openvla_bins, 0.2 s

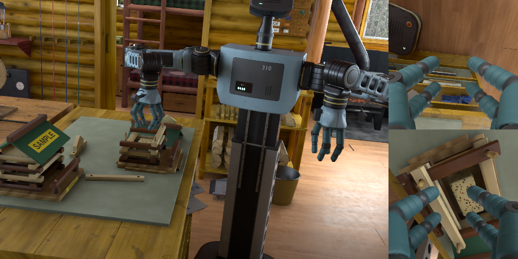R -167 -19 1389, -8 94 34, -89 -22 40, 32, tips 18 -24 131, 19 24 131, -19 24 131, -19 -24 131. L 360 64 1080, -8 94 34, 2 34 -94, 32, tips 19 24 131, 19 -24 131, -19 -24 131, -19 24 131. Base. Camera 629, 8 -94 -34

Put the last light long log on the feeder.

116 132 113 125 154 137 73 128 128 128 128 128 128 128 128 128 128 128 128 128 128 128 128 128 128 73 128 128 128 128 128 128 128 128 128 128 128 128 128 128 128
